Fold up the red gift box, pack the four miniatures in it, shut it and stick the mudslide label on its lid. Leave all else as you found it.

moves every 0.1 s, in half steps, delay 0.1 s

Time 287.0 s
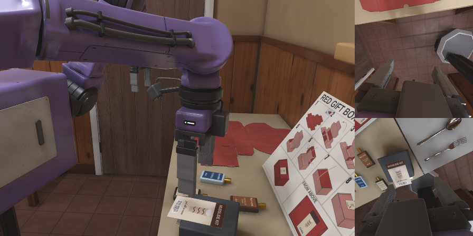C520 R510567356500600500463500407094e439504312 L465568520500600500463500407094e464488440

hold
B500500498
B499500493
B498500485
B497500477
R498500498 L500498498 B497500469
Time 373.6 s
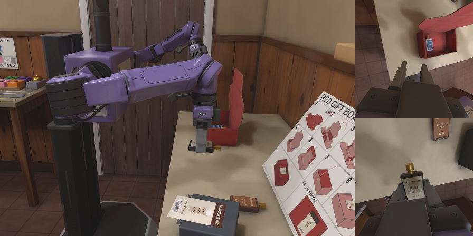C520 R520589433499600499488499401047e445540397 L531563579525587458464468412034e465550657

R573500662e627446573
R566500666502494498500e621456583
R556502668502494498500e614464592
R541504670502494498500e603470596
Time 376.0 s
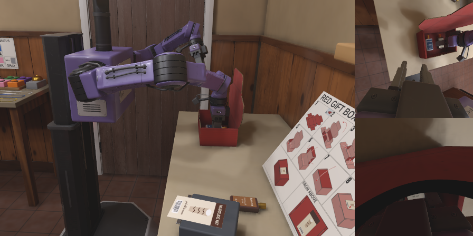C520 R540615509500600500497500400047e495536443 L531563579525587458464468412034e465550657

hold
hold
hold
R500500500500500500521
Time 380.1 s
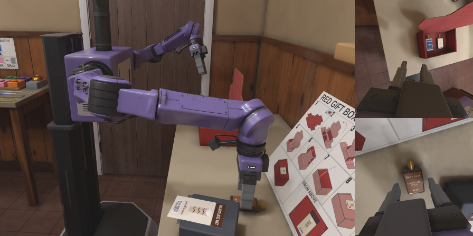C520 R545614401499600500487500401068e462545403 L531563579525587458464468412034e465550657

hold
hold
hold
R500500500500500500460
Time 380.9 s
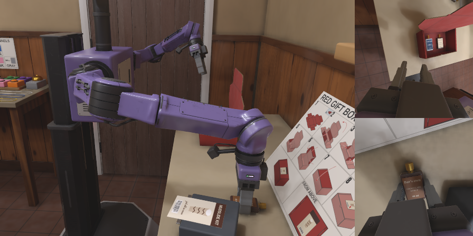C520 R545616401500600500487500401047e462545403 L531563579525587458464468412034e465550657

R500454500500500500490
R500408500e490476499
R499372504e490470499
R498360516
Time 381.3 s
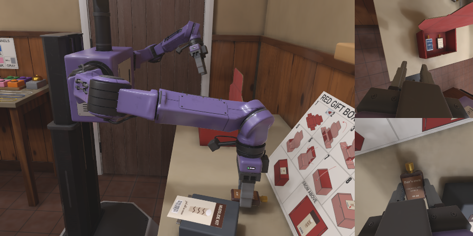C520 R545608401500600500487500401047e461544403 L531563579524587458464468412034e465550657

R492382555
R485416599500498502500
R479454638500496502500
R476478660500494502500e503482507
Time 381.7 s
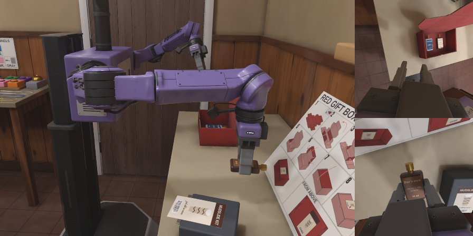C520 R543591410500600499488499401047e460538403 L531563579525587458464468412034e465549657

R475492670
R472498674502494500500
R474498676
R474500676502494500500e543470535
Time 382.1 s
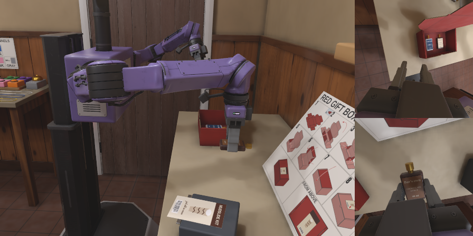C520 R540589439500600499491499400047e463534406 L531563579524587458464468412034e465550657

R476500674e556472545
R480500675502496502500e564472556
R489502672502496502500e573470569
R496504673502496500500e577470582
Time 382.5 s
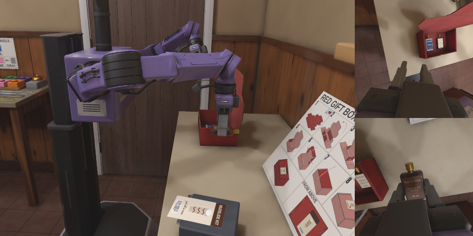C520 R537589463500600499493499400047e469530411 L531563579525587458464468412034e465550657

R503506672e579472595
R507506673e577478605
R509504671502498500500e574482614
R511504671e569488623
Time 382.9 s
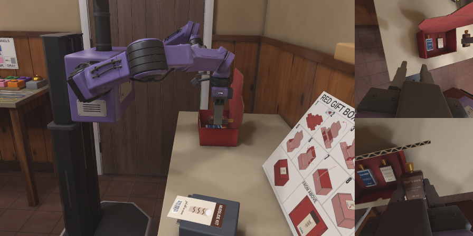C520 R538589493499600499494499400047e484525429 L531563579525587458464468412034e465550657

R511504671502496500500e563496631
R511508669e555502636
R513518656e545512630
R513530633502498498500e535522616
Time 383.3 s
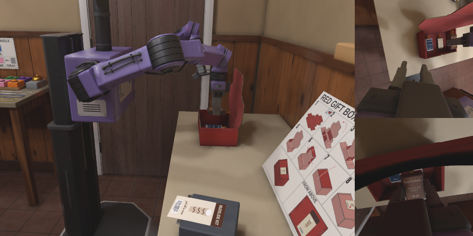C520 R540590516499600499496499400047e492524445 L531563579525587458464468412034e465550657

R511526593e522520580
hold
hold
hold
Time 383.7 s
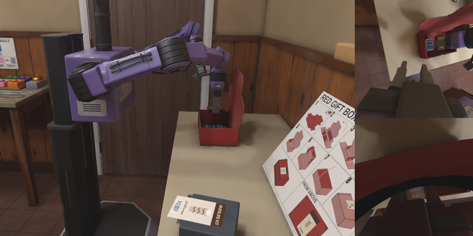C520 R541594530500600500496500400047e497527460 L531563579525587458464468412034e465550657

hold
hold
hold
R500544500
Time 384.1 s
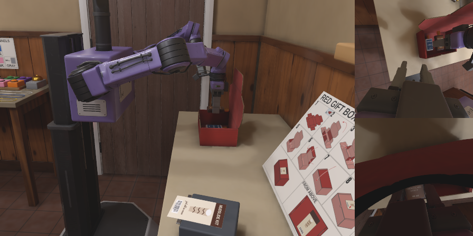C520 R541594530500600500496500400047e497527460 L531563579525587458464468412034e465550657

R500584500498500498500e512538504
R498604500e516550504
R500592500
R500560500
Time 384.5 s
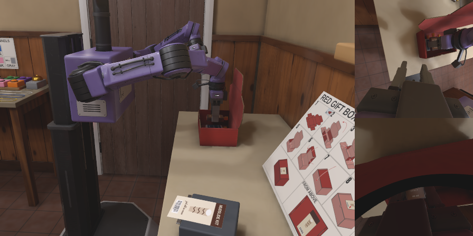C520 R541607530500600499496499400047e499533461 L531563579524587458464468412034e465550657

hold
hold
hold
hold
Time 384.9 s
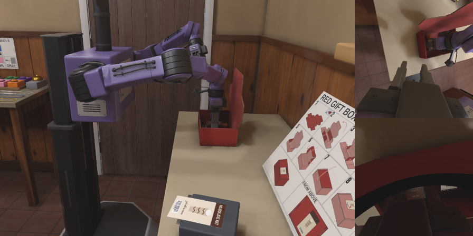C520 R541611531501600499496499400047e499535461 L531563579525587458464468412034e465550657

R500500498500500500515
hold
hold
hold
R500492500
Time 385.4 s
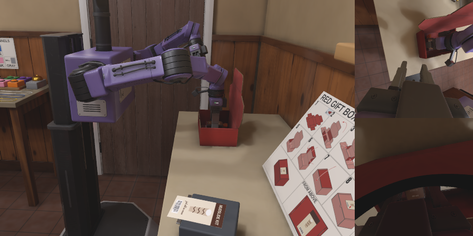C520 R541611530501600499496499400062e499535461 L531563579525587458464468412034e465550657

R498454500
R494408497e487456490
R485378482500502500500e478438472
R472374457500504502500e469432451
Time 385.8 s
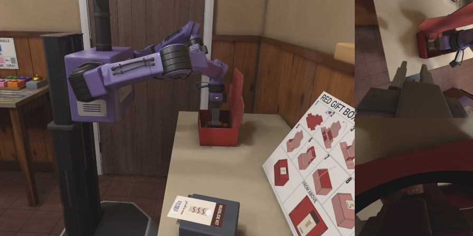C520 R541600530501600500496500400062e497529460 L531563579525587458464468412034e465550657

R455400419500510502500e458436415
R442428386500514502500e447450383
R434450361500516502500
R427460352500518502500
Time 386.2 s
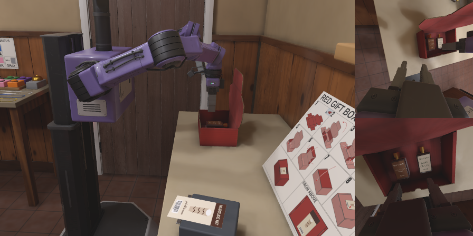C520 R533587515501600500490500400062e490520444 L531563579525587458464468412034e465550657

R426462347500518502500e407480361
R425464349500518502500e399494366
R425464349500518502500e390508372
R426466347498518502500e382520381
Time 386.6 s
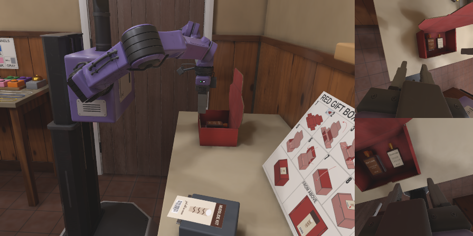C520 R523581494501600500482501402062e479518427 L531563579525587458464468412034e465550657

R426466347498518502500e375532390
R426466347498518502500e369546400
R425466349500518502500e368562412
R425466349497518504500e372576424
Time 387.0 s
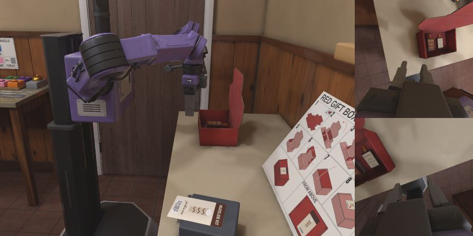C520 R512576470502600500472501404062e459522408 L531563579525587458464468412034e465550657

R425466349497518504500
R430468356497518504500
R449478395
R470488441
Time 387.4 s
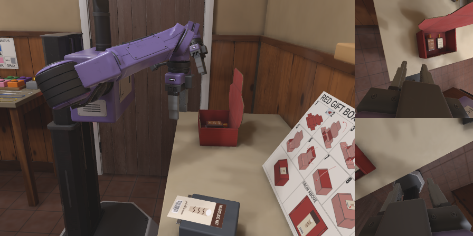C520 R500570447501600500463501407062e439536397 L531563579525587458464468412034e465550657

R489496478498502502500
hold
hold
R498500498
